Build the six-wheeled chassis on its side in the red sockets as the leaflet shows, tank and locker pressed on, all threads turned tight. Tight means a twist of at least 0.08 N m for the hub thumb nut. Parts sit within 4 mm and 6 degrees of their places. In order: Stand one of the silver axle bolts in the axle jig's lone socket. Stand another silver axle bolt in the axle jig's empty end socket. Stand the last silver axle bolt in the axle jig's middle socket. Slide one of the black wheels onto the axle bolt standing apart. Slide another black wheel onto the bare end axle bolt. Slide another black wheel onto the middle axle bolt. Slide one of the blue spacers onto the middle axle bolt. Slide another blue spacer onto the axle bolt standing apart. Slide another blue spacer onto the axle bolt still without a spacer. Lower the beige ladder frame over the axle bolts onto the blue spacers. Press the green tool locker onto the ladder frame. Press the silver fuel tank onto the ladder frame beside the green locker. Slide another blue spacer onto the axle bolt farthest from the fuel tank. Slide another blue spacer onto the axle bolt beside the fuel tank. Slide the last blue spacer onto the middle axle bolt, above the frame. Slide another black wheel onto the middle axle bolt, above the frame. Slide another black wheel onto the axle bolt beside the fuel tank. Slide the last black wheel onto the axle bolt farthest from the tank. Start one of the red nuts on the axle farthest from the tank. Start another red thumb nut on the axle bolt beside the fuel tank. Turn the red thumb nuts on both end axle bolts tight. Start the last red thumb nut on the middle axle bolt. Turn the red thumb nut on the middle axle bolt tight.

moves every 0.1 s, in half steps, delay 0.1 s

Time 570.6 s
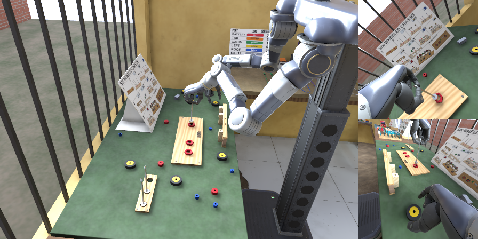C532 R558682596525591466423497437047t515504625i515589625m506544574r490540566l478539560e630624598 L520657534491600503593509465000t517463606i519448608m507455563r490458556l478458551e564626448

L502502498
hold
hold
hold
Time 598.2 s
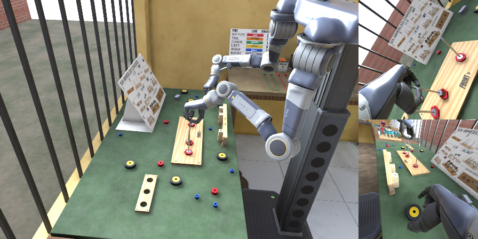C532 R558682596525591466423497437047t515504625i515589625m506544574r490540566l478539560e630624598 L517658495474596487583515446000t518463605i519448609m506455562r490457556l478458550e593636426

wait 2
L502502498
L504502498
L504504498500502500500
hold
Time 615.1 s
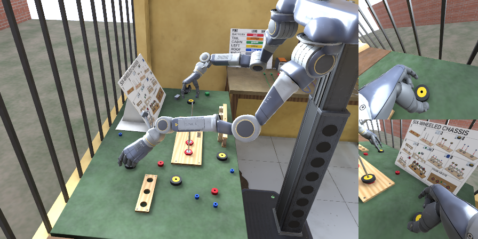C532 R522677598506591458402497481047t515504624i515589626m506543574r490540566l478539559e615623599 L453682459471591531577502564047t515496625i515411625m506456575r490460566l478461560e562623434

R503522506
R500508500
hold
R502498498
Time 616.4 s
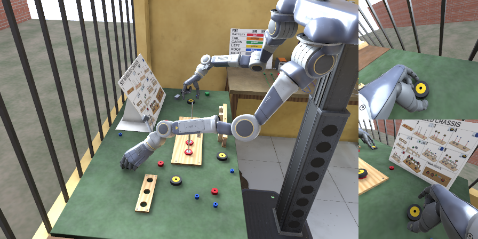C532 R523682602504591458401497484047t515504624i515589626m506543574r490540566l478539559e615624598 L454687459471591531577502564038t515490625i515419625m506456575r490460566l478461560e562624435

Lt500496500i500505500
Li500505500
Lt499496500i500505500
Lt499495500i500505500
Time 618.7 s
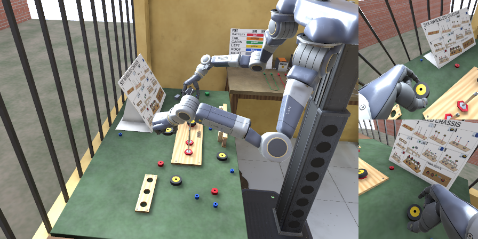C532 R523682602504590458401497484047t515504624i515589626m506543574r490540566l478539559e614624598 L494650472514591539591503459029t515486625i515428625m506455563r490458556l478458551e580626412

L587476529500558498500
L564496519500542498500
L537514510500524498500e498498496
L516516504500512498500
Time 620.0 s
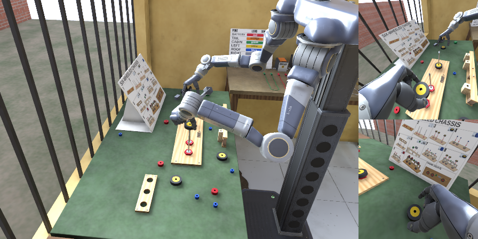C532 R523682602504591458401497484047t515504624i515589626m506543574r490540566l478539559e614624598 L514649478531591528563503422029t515486625i515428625m506455563r490457556l478458551e580625410

L502512500
L502522500
L502538498
L502554498
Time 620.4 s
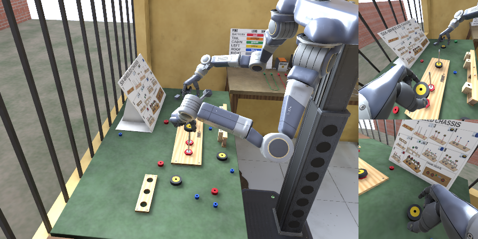C532 R523682602504591458401497484047t515504624i515589626m506543574r490540566l478539559e614624598 L514652479531591528563503422029t515486625i515428625m506455563r490457556l478458551e581626411

L502574498
L502588498
L502588500e512512515
L502578500e505506513
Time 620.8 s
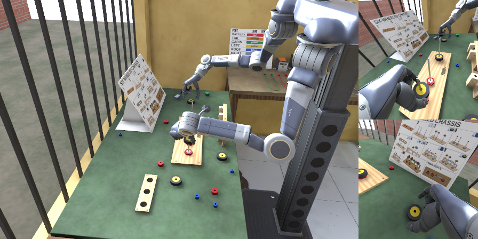C532 R523682602504591458401497484047t515504624i515589626m506543574r490540566l478539559e614624598 L514670479532590529563502422029t515486625i515428625m506455563r490457556l478458551e585630415

L502558498e503504510
L502536498
L502516498t502490499i501509499
hold
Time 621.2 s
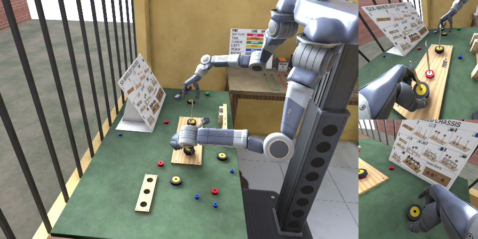C532 R523682602504591458401497484047t515504624i515589626m506543574r490540566l478539559e614623598 L514682479531591528563503422029t515486625i515428625m506455563r490457556l478458551e585631417

hold
hold
R504510498t500503500i500497500 Lt500493500i500506499
R504518498t500504500i500496500 L502498500t500498500i500502500
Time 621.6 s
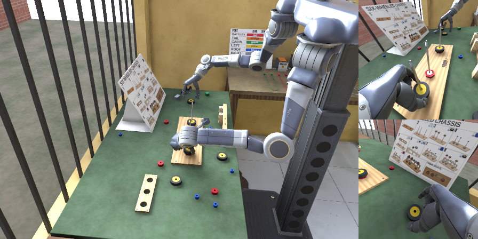C532 R523682602504591458401497484047t515504624i515589626m506543574r490540566l478539559e614624598 L514682479531591528563503422029t517486625i515428626m506455563r490457556l478458551e586631417

R502520498t500504500i500496500 L502496500t500501500i500499500
R502518500t500504500i500496500 L500494498t500502500i500498500
R502510500t500504500i500496500 L500496498t500503500i500497500
R502504498t500504500i500496500 Lt500504500i500496500
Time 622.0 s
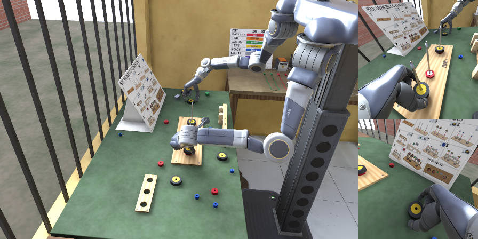C532 R523687602504590457401497484039t515509624i515584626m506543574r490540566l478539559e613624597 L514681479531591528563503422032t516488625i515426626m506455563r490457556l478458551e585631417

R502500498t500504500i500495500 Lt499506500i500490500m500501505r500502504l501502502
Ri500495500 Lt499502500m500501506l500501503
Rt499504500i500495500 Lt499499500m500500506r500502507l501502506
Rt499504500i500494500 Lm500500506r500500504l500501504
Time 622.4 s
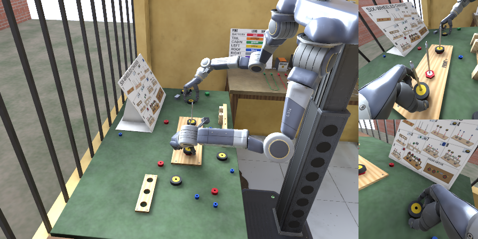C532 R523687602504590458401497484034t516512625i515578626m506543574r490540566l478539559e613624597 L514681479531591528563503422041t516492625i515416626m506456568r490459559l478459554e585631417

Ri500494500 Lm500500505r500500502
Rt499504500i500494500 Lm500500504r500500502l500500502
Rt500502500i501497500
Rt500507499i501494498m500500499r500500499l500500499 Lr500500502
Rt500510499i501491498m500500497r500500497l501500497 Lr500500502l501500501
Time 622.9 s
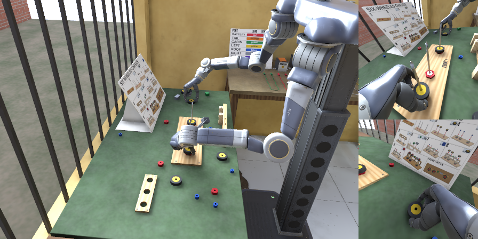C532 R523687602504591458401497484030t515513625i515573626m506543574r490540566l478539559e613624597 L514681479531591528563503422040t515491625i515416626m506456574r490459564l478461558e585631417

hold
R502496498t500510499m500500497r500500497l501501497 L500496498l500500501
R501478492m500500497r500500497 L489484487
R500456482500498500500m500500497l500500498 L477472471
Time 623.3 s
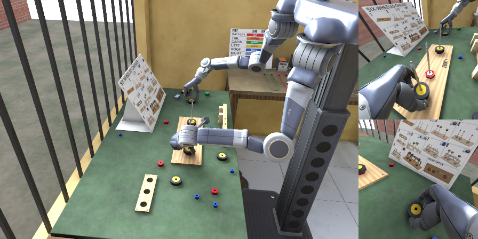C532 R523687602504591458401497484029t515514624i515572625m506543571r490540563l479540556e613624597 L514681479531591528563503422040t515491625i515416626m506456574r490459566l479461559e585631417

R499436456500496500500i501491499m500500497r500500497l500500498e522500502 L477468449
R497426427500494500500e524502498 L489470429
R497420411500494500500m500500497r500501497l500501498e517504496 L516484407
R497418407500492500500e506502499 L541496396502500502500
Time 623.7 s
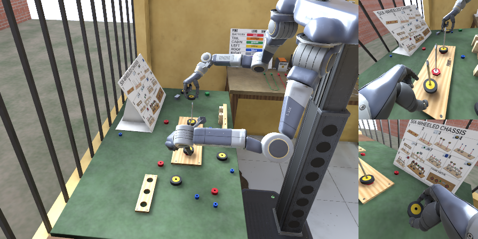C532 R522674593505591458402497481029t515514624i515572626m506543567r490540559l479540554e618625597 L510675468531591528563503422040t515490625i515416626m506456574r490459566l478461559e583628413

R497420409500492500500e496498504 L551504393
R495420409500492500500i501491498m500501498r500501498l500501498e487494507 L553506393
R495424409498492500500e479492510 L553506393
R495430407498492500500e471490509 L551506393
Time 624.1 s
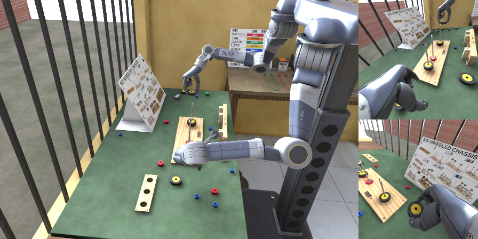C532 R521656572508591459403497476029t515514624i515572626m506544564r490541557l478541552e618625597 L519675444530591529563504423040t515490625i515416626m506456574r490459566l478461559e595629409

R496440403498492500500m500501499r499502499e463490506 L551506393502500500500
R496450401500494500500e457492504 L551506393
R497464397500494500500e452494499 L549506398
R495476393498492500500e449496491 L543508410
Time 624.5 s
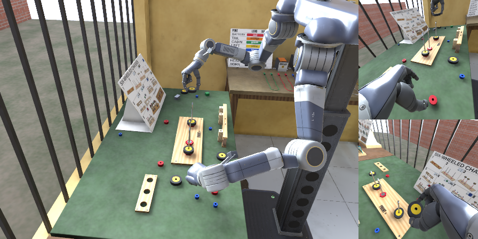C532 R520643551510591460404498470029t515514624i515572625m506545563r490543556l478542551e610623599 L530676421529591531564506423040t515490625i515416626m506456574r490459566l478461559e603628405

R493488391498492502500e445498484 L530520441
R493498389500494502500e444500478 L515530473
R496508387500494500500e441502470 L505522492
R496514385498492500500e442502462 L502508498
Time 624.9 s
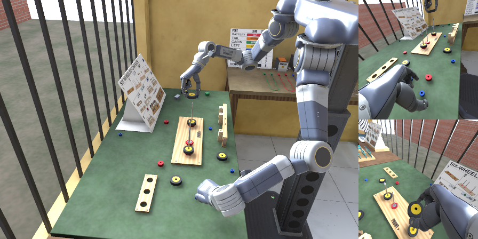C532 R519640526513591460406498465030t515514624i515572625m506545563r490543556l478542550e598622596 L537681407529590531564506423040t515490625i515416626m506456574r490459566l478461559e604626401

R495518389498492502500e442500458 L502502500
R496518399500494502500e448498458 L502500502
R497524431e467502466
R500528466
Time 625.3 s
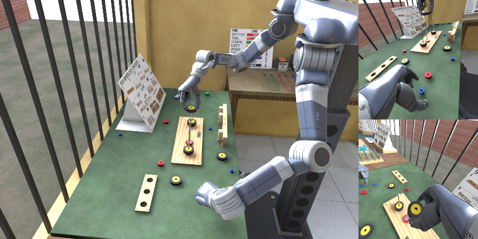C532 R517644501515591461409498459030t515514624i515572625m506545563r490543556l478542550e585622587 L537682406530591530563505423040t515490625i515416626m506456574r490459566l478461559e603625401

R501520490498500502500
R502508500
hold
R502500502500500500500
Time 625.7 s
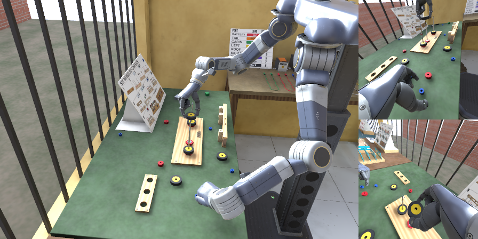C532 R517648496515591460409497459030t515514624i515572625m506545563r490543556l478542550e584623584 L537682406530591530563505423040t515490625i515416626m506456574r490459566l478461559e603626401

R502500502
hold
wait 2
R504498504 L502498504
hold
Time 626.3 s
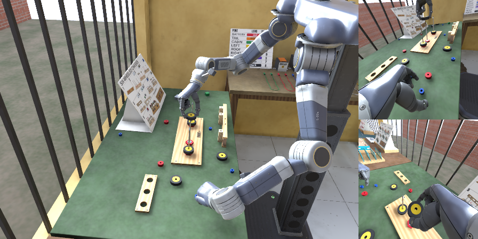C532 R517648496515591460409497459030t515514624i515572625m506545563r490543556l478542550e584623584 L537682406530591530563505423040t515490625i515416626m506456574r490459566l478461559e603625401

R502500504
L504498502
hold
L502498502
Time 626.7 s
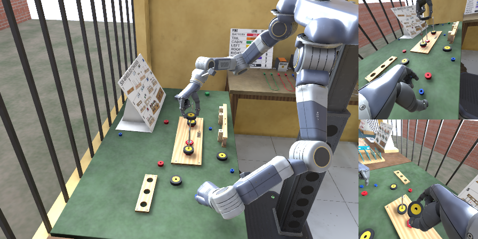C532 R517648497515591460409497459030t515514624i515572625m506545563r490543556l478542550e585623584 L537682407530591530563505423040t515490625i515416626m506456574r490459566l478461559e604626401

Lt500493500i501506500
R502498502 L502496500t500489500i501509500
R502504502 Li500510500
R502516502 L502496502t500496499i500504499
R502532502 Li500502500
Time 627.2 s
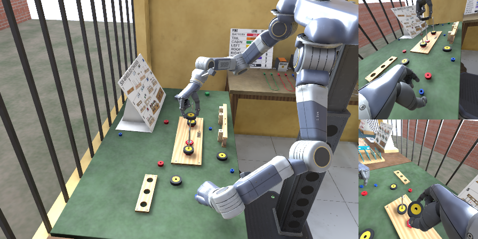C532 R517649497515591460409497459030t515514624i515572625m506545563r490543556l478542550e585623584 L537682407530591530563505423026t515481625i515424626m506456574r490459566l478461559e604626401

R502546502 Lt499500500i500501500
R502562502
R502580502e519516490 Lt500499500
R502588500e517514488
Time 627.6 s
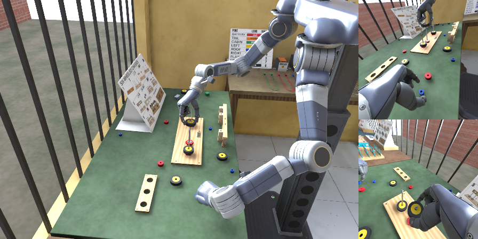C532 R517659497515591460409497459030t515514624i515572625m506545563r490543556l478542550e588626582 L537682407530591530563505423024t515480624i515426626m506456574r490459566l478461559e604626401

R502584502e516514486
R504570502t502510499
R504548502
R502526502
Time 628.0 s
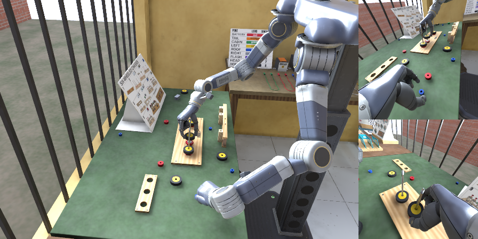C532 R517678497515591460409497459030t516514624i515572625m506545563r490543556l478542550e592629580 L537682407530591530563505423023t515479624i515426626m506456574r490459566l478461559e604626401

R502510500
hold
hold
R502496502t499507499i500494499 L502510500t500497500i500505499
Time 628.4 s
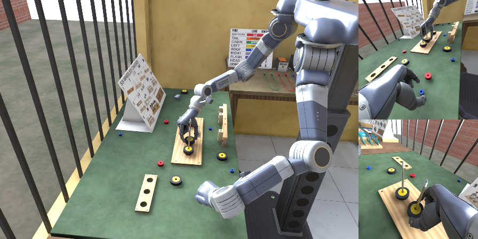C532 R517681497515591460409497459030t517514624i515572625m506545563r490543556l478542550e592630579 L537682407530591530563505423023t515479624i515426626m506456574r490459566l478461559e604626401

Rt500502500i500498500 L500520500t500496500i500506499
R502494502t500499500i500501500 L500522502i500505500
Rt500498500i500502500 L502518502t500496500i500503500
R502496502t500497500i500503500 L502512502i500504500
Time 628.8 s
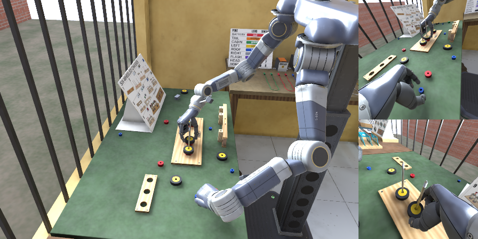C532 R517681497515591460409497459031t516513624i515573626m506545563r490543556l478542550e592630579 L537685407530590530563505423018t515476624i515431625m506456574r490459566l478461559e602626401

Rt500496500i500504500 Lt500496500i500504500
Rt500495500i501509500m500499505r500498504l500498504 L502502502i499504500
Rt499499500i500508500m500498507l500499503 Lt499496500i500504500
Rm500498507r500498507l501498505 L502502502t499496500i500505500
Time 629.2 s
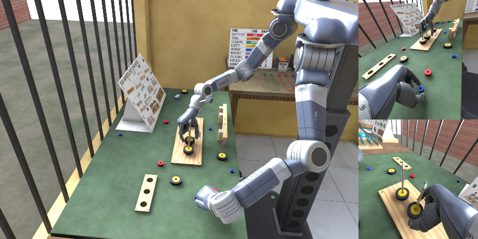C532 R517680497515591460409497459038t516509624i515579626m506545564r490543556l478541551e592630579 L537687407530591530564505423013t516474624i515436625m506456574r490459566l478461559e602626402

Rm500500506r500500504l501499503 Lt499495500i501505500
Rm500500505r500500502 Lt499494500i501505500
Rr500500502l500500502 Lt499494500i501505500
Rr500500502 Lt498494499i500505500
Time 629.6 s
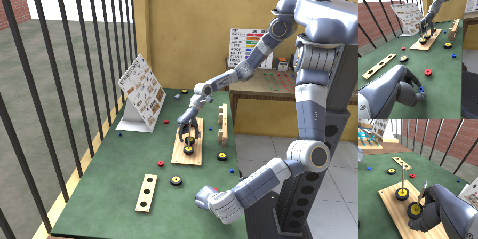C532 R517681497515591460409497459039t515509624i515584626m506543573r490541562l479539556e592630579 L537687406530591530564505423007t517471625i516441625m506456574r490459566l478461559e602626401

Rr500500502l500500502 Lt499495498i500503498
Rr500500502 L502502504t499493498i501505498m500500497r500500497l501500498
Rl501500501
Rr500499501l501500501 L502500502t499491498i501506498m500500497r500500497l501500497
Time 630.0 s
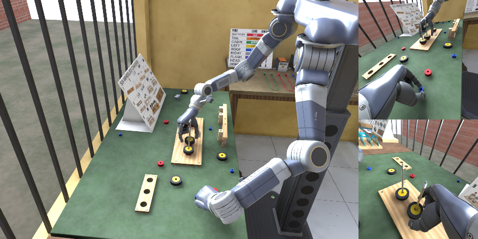C532 R517681497515591460409497459039t515509624i515584626m506543574r490541565l478539558e592630579 L537687407530591530563505423006t517470625i516443625m506456573r490459565l479461559e602626402

Lm500500497r500500497
Lm500500497l500500498
R502494500 L502496504
R502472500 L501478510502502500500m500500497r500499498l500499498
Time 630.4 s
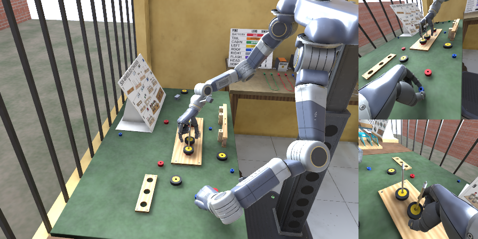C532 R517681497515591460409497459039t515509624i515584626m506543574r490540566l479539559e592630579 L537687407530591530563505423005t517469625i516443625m506456569r490459561l479461556e602626402

R502446502 L498456520502504500500t500493499i501506499
R503416506e484484518 L490440553500510502500t500494499m500500499e508502503
R503398512e477476524 L485434587500516500500i501506499m500500501e499504508
R504404524e485478527 L482432601500518500500r500500501l500500501e485504509
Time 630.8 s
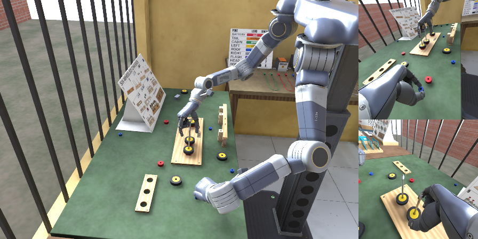C532 R517669497515591460409497459039t515509624i515584626m506543574r490540566l479539559e591628581 L535679412530591529560506420005t515469625i516442626m506456567r490459559l479460554e603626402

R508420537500502500500e497484528 L477432604500518500500
R510444555500504500500 L477432604500518500500
R511464571500504500500 L479434604502518500500
R515488590500504500500 L479440608502518500500
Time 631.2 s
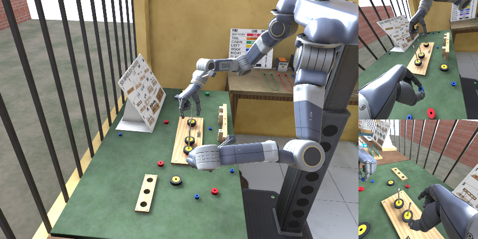C532 R518652505514591460408497461039t515509624i515584626m506543574r490540566l479539559e592625587 L530664435534591524548505413005t515469625i516442626m506456568r490459560l478460555e598627404

R517508604498506500500e568504527 L479448610500518500500t502494498i501507497e437484504
R518522614498506500500 L478456614502518500500t502493498r500500499e431480509
R518530620500506500500 L476462616502518500500m500500499l500500499e424478518
R518532622500506500500 L476470618502518500500e417476528
